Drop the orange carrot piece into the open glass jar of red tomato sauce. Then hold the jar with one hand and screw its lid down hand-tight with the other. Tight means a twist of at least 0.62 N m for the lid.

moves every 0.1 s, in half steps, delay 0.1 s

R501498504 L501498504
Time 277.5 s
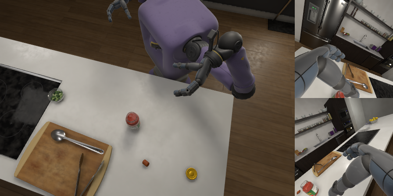C566 R463654432513544411401501486083t517489604i526592607m507592607e432663524 L525621321408538502498489599083t517511604i526408607m507408607e605665333

R503492503 L503492503
R503480503e501494496 L505480505e507480505
R505466503e503484495 L505466505e514464509
R505456505e505476495 L505454505e517450513
R503450503e505472497 L503448503e517442515
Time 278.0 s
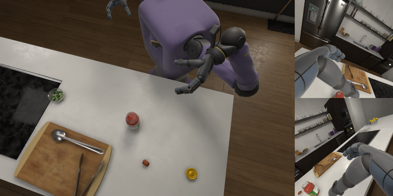C566 R463648432513544411401501486083t517489604i526592607m507592607e433660523 L526615321408538502498489599083t517511604i526408607m507408607e607661334

R500450502e506468499 L501448504e517442515
R501460504e507472503 L501460504e514454509
R501462504e507472503 L500460502e512456508
R500458502498500502500e507470503 L500458502e512454508
R500458502e507468503 L501458504e512452510
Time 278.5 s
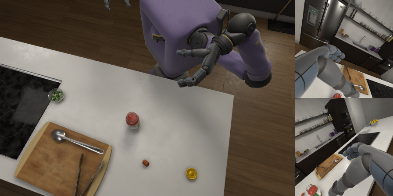C566 R463636433513544411401500486083t517489604i526592607m507592607e434652523 L526603321408538502498489599083t517511604i526408607m507408607e611646338

R500460502500500500500e505470503 L501460504e512454508
R500460502e504468501 L500460502e510454508
R500462502e504470501 L500462502e510456508
R500466502e504474501 L498466502e509458506
R500474502e503478503 L498472502e506468501
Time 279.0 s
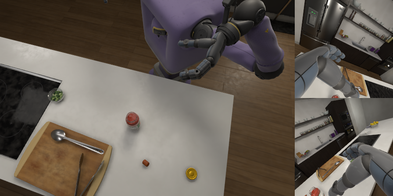C566 R463627432512544411401500486083t517489604i526592607m507592607e436643523 L526594321408538502498489599083t517511604i526408607m507408607e614633340

Re500492502 Le504482501
hold
hold
hold
hold
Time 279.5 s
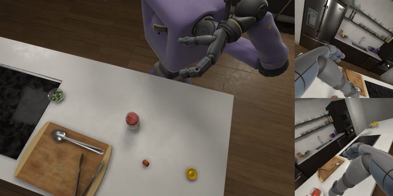C566 R463624432513544411401500486083t517489604i526592607m507592607e436640524 L525591321408538502498489599083t517511604i526408607m507408607e615629341

hold
Le505494505
Le510490510
Le513486514
L503500493498500500500t500492501i500508500m500508500
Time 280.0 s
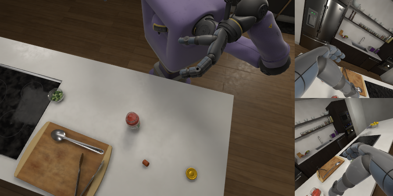C566 R463624432513544411401500486083t517489604i526592607m507592607e436640524 L525590321408538502498489599083t517511604i526408607m507408607e616628342

L504508460494498499500t500489501i500512500m500512500
R500498502 L503518426491496496500t500492501i500511500m500511500
L504528403489494494500t500495500i500505500m500505500
L504538395486494491500t500497500i500501500m500501500
L502548395485494489500t500490501i500505500m500502500
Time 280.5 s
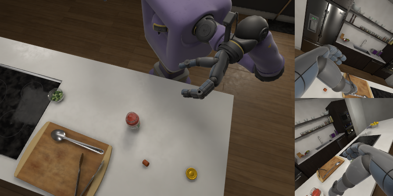C566 R463624432513544411401500486083t517489604i526592607m507592607e436640524 L526595306409541497495495600066t517501606i526420607m507420607e614634338

L499558400485492487500t500498500i500501500m500501500
L496566407486492483500t500501500e451568470
L493574411487494478500e452562477
L493582420487494476500
L490586426488496474500
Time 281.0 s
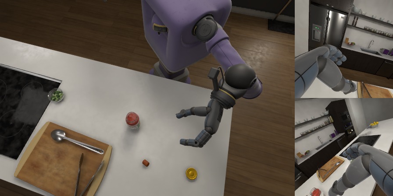C566 R463624432513544411401500486083t517489604i526592607m507592607e436640524 L525613277416553486490509599061t517498606i526421607m507421607e602651330

L488592433490496471500
L485596440489498470500
L481602449489500468500
L478604456491502465500
L476606462490504461500
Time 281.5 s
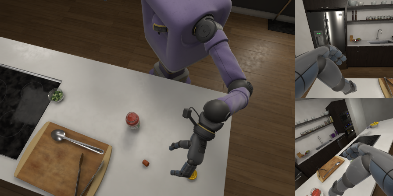C566 R463624432512544411401500486083t517489604i526592607m507592607e436640524 L521644256437575478493523597062t517498606i526421607m507421607e597658329

L473606469489508459500
L471610478491510457500
L468612486490512455500
L466610493490514453500
L465608499490516451500
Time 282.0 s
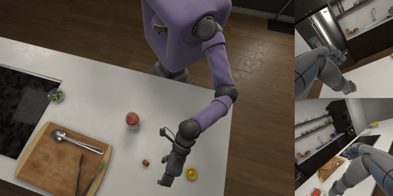C566 R463624432512544411401500486083t517489604i526592607m507592607e436640524 L514673249467591475511530595062t517498606i526421607m507421607e586668327

L462606506490518451500
L462600512489520449500
L463592518489522449500
L462586522488524452500
L463578526488526452500
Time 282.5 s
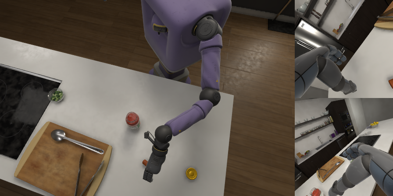C566 R463624432512544411401500486083t517489604i526592607m507592607e436640524 L504705250511594468545524586062t517498606i526421607m507421607e572676329

L462570531490528451500
L460562533490528453500
L462554535488526455500
L469542529490522463500
L480528523492516473500
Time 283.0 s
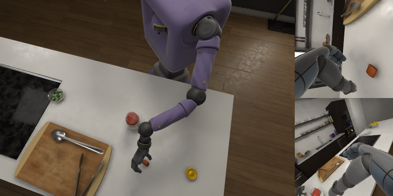C566 R463624432512544411401500486083t517489604i526592607m507592607e436640524 L493723257541578452572505569062t517498606i526421607m507421607e558682333

L490512512495510487500
hold
hold
L503496503
hold
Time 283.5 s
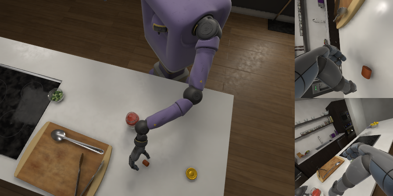C566 R463624432513544411401500486083t517489604i526592607m507592607e436640524 L491726259544573447576500565062t517498606i526421607m507421607e554684334

hold
hold
hold
L503496503
L503494505e499492496
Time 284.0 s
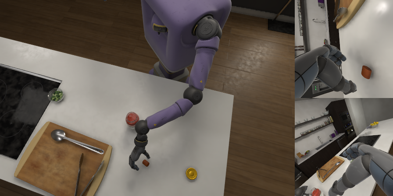C566 R463624432513544411401500486083t517489604i526592607m507592607e436640524 L491726259544573447576500565062t517498606i526421607m507421607e555684334

hold
hold
hold
L509522504500492500500t500489500i500512500m500512500
L515548505500484500500
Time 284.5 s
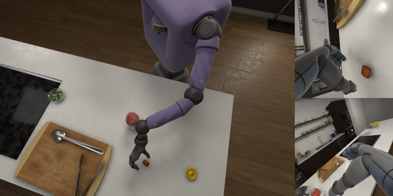C566 R463624432513544411401500486083t517489604i526592607m507592607e436640524 L492725259544573447576500565062t517498606i526421607m507421607e555683333

L516554501t500498500i500502500m500501500
L515546493t501486498i500508498m500504499
L512536491t500498500i500502500m500502500
L511526494t500498500
L506512499
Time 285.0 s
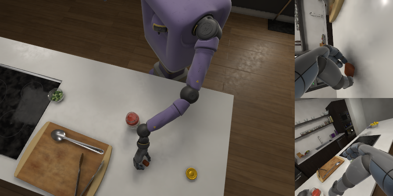C566 R463624432512544411401500486083t517489604i526592607m507592607e436640524 L495739258548573451571500570037t517485606i526432606m507432606e551687337

hold
hold
L502500502502500500500
hold
hold
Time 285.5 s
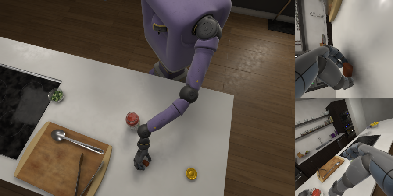C566 R463624432513544411401500486083t517489604i526592607m507592607e436640524 L496740257548573451572500570039t517487606i526433607m507433607e551687337

L503498503t500496500i500505500m500505500
L503494503
Lt500496500i500505500m500505500
Lt500496500i500505500m500505500
Lt500496500i500505500m500505500
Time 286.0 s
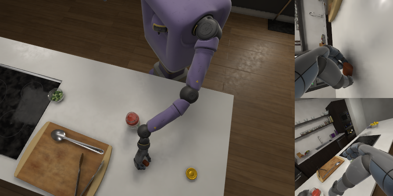C566 R463624432512544411401500486083t517489604i526592607m507592607e436640524 L496740257548573451572500570030t517483606i526438607m507438607e551687337

Lt500495500i500505500m500505500
Lt500495500i500505500m500505500
Lt500500499i500500499m500506500
Li500499500m500506500
Lm500506500
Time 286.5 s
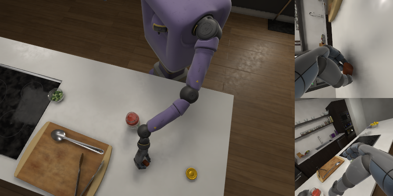C566 R463624432512544411401500486083t517489604i526592607m507592607e436640524 L496740257548573451572500570022t516481606i526443607m507443607e551687337

Lt500499500
L503492503502500502500t500499500m500506499
L503466505512506510500m500507499
L502438512524512517500
L497420533534518525500i500500499m500502499
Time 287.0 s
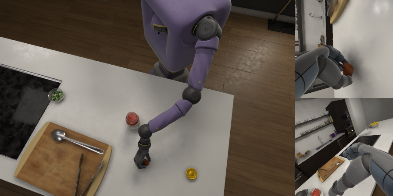C566 R463624432513544411401500486083t517489604i526592607m507592607e436640524 L496737258545576453573499569022t516482605i526444607m507444607e554686335

L490414557541522528500t501494500i500504499m500503499
L483416575541522530500t501493499
L479424586544522532500i500504499
L478428589544522532500i500504499m500503499
L480428588543522530500e527482492
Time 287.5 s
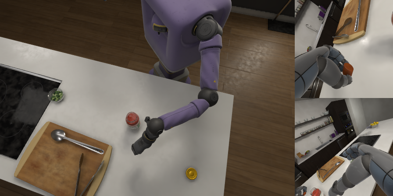C566 R463624432513544411401500486083t517489604i526592607m507592607e436640524 L491717274514597479585499552020t516481606i526445607m507445607e571679330

L480430588543524530500t502494499e522486495
L478434587544524532500
L477444585543522530500
L479454582543520528500
L478474587541520528500
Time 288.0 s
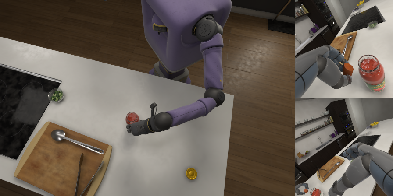C566 R463624432513544411401500486083t517489604i526592607m507592607e436640524 L484699298484597518594509533019t516481605i526446607m507446607e577677329

L478492587538520527500
L484508561527514519500
L495516526515506511500
L500510508
hold
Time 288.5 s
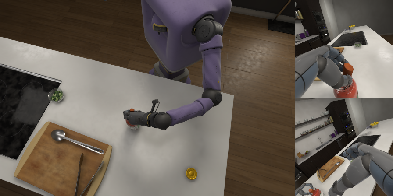C566 R463624432513544411401500486083t517489604i526592607m507592607e436640524 L478698316470583548595520524019t516480605i526446607m507446607e577685332

L502498502500500500500
hold
L500496500
L496496489
L493498479
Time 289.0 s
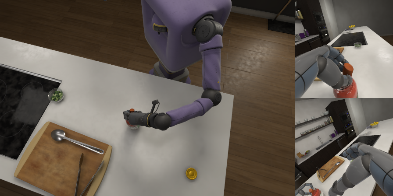C566 R463624432512544411401500486083t517489604i526592607m507592607e436640524 L478698315470582548595520524019t516480605i526446607m507446607e577685332

L495498485
hold
hold
hold
L502496502t501497500i500502500m500501500
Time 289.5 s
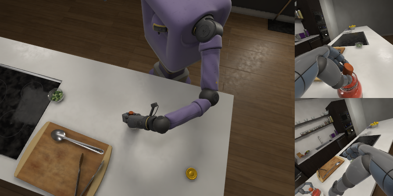C566 R463624432512544411401500486083t517489604i526592607m507592607e436640524 L477698312470582548595520523019t516480605i526446607m507446607e574685332

L502494502t499500500i500499500m500499500
Lt500502500i500498500m500498500
L502490502500498498500t500504500i500496500m500496500
L515470493499484494500t501510500i500487500m500488500
L530454479499468488500t501520500i500476500m500479500
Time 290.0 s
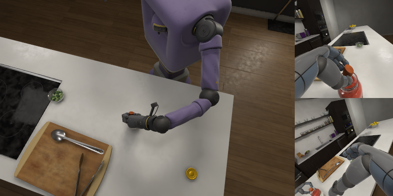C566 R463624432513544411401500486083t517489604i526592607m507592607e436640524 L478697312470583548595519526026t515484606i526442607m507442607e574684332

L555458460501456484500t502523499i500468499m500470500
L578472443500448482500t501519498m500476499
L592480431500444482500t501512498
L596486424500444480500e578418500
L596494424500444480500i500498500m500498500e566406504
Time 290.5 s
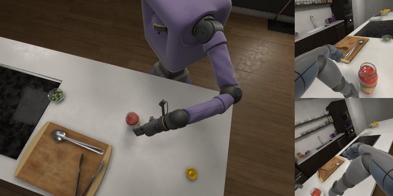C566 R463624432513544411401500486083t517489604i526592607m507592607e436640524 L494689299466587534578506562083t517509605i526410607m507410607e593670329

L596504424500444480500
L595512427500444480500
L593520427500444480500
L589528430500444480500
L586538433500444480500
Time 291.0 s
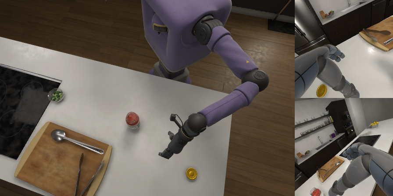C566 R463624432513544411401500486083t517489604i526592607m507592607e436640524 L522693275470594515531494595083t517511604i526408607m507408607e606644332

L584546433497444478500
L584552433497444478500
L584556433498444480500
L584560435500444480500e460606492
L575562441500444480500
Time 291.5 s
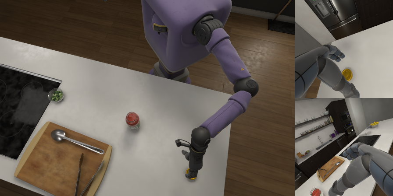C566 R463624432513544411401500486083t517489604i526592607m507592607e436640524 L544706257483598504482493598083t517511604i526408607m507408607e603657331

L559562451498446480500
L536566470498456482500
L517564486499468486500
L506538499500482492500
L501510504500494498500
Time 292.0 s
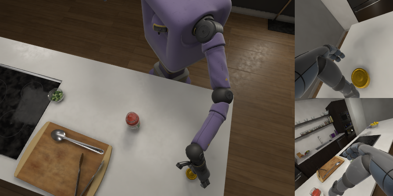C566 R463624432512544411401500486083t517489604i526592607m507592607e436640524 L559726245500600500439499579083t517511604i526408607m507408607e586675329

hold
hold
L498496502
hold
R501496506
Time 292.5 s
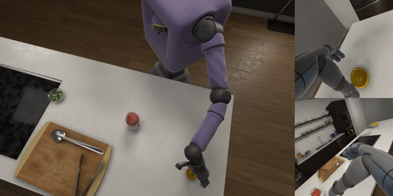C566 R463624432512544411401500486083t517489604i526592607m507592607e436640524 L559726245500600500438500578083t517511604i526408607m507408607e584676329

hold
hold
hold
L495524505t500495502i500505500m500505500
L491548508
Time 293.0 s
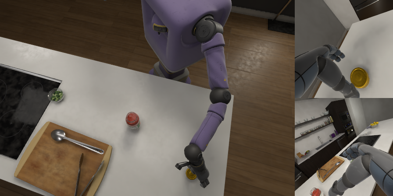C566 R463623432513544411401500486083t517489604i526592607m507592607e436640524 L559726245500600500438500578083t517511604i526408607m507408607e584677329

L493552508i500502500m500502500
L497542505t500489502i500504501m500501501
L499534504t500499500i500501500m500501500
L501530504t500494501i500507500m500504500
L503516503t500488501i500512500m500506500
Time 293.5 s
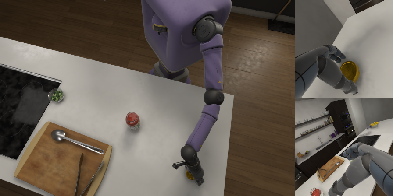C566 R463623432513544411401500486083t517489604i526592607m507592607e436640524 L557740245500600500438500578074t517503606i526413607m507413607e579682331

L501502504t500503500i500499500m500499500
hold
Lt500511498
Lt500505499
hold
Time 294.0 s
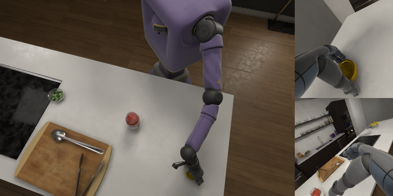C566 R463623432512544411401500486083t517489604i526592607m507592607e436640524 L557742245500600500438500578077t517506606i526413607m507413607e577683331

Lt500499500
L501494504t500499500
hold
hold
hold
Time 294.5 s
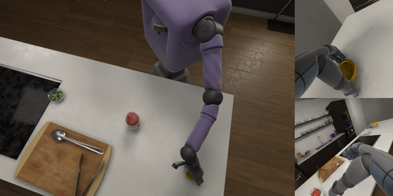C566 R463623432513544411401500486083t517489604i526592607m507592607e436640524 L557741245500600500438500578077t517506606i526413607m507413607e578683331

Lt500488500i500511500m500511500
hold
Lt500489500i500511500m500511500
Lt500498500i500502500m500501500
Lt500485500i500510499m500505500
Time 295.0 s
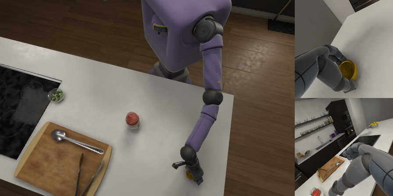C566 R463623432513544411401500486083t517489604i526592607m507592607e436640524 L557741245500600500438500578056t517495606i526423607m507423607e578683331

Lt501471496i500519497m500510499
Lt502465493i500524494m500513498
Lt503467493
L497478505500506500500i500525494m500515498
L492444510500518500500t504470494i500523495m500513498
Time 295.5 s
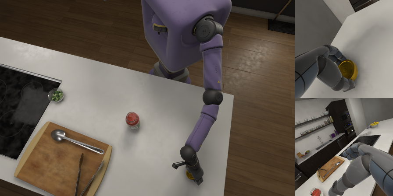C566 R463623432513544411401500486083t517489604i526592607m507592607e436640524 L557741245500600500438500579052t516492606i526425607m507425607e578683331

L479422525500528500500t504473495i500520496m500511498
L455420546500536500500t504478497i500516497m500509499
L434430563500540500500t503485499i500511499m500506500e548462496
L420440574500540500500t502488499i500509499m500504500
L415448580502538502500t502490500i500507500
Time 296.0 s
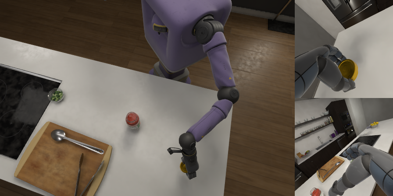C566 R463623433512544411401500486083t517489604i526592607m507592607e436640524 L545722256501600499465501594053t517493606i526425607m507425607e592675330

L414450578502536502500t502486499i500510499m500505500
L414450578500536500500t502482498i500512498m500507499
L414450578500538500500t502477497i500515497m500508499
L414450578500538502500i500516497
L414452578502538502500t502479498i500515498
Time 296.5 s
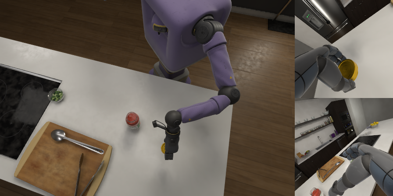C566 R463623432513544411401500486083t517489604i526592607m507592607e436640524 L521709276500600500500500600053t517493606i526425606m507425606e592673330

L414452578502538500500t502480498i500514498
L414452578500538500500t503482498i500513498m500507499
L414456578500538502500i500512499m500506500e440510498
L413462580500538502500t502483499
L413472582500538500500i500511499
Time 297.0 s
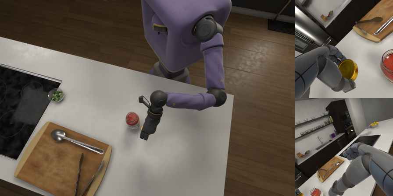C566 R463623432512544411401500486083t517489604i526592607m507592607e436639524 L496698297500600500536500593053t517493606i526425607m507425607e579677329

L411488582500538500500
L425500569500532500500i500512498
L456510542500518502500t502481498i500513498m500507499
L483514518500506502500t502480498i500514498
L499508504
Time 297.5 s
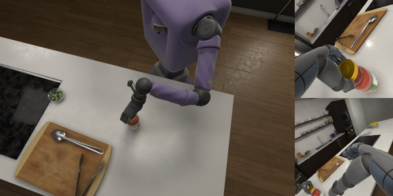C566 R463623433513544411401500486083t517489604i526592607m507592607e436639524 L477697313500600500560500580053t517493606i526425607m507425607e563681331

hold
Lt502481498i500513498
hold
hold
hold
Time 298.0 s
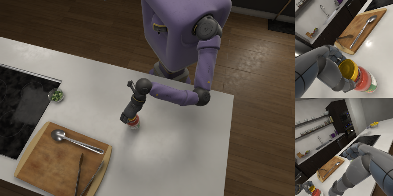C566 R463623433512544411401500486083t517489604i526592607m507592607e436639524 L477698313500600500560500580053t517493606i526425606m507425606e563682332

L502498502
hold
L502498502
hold
Lt503482499i500512499
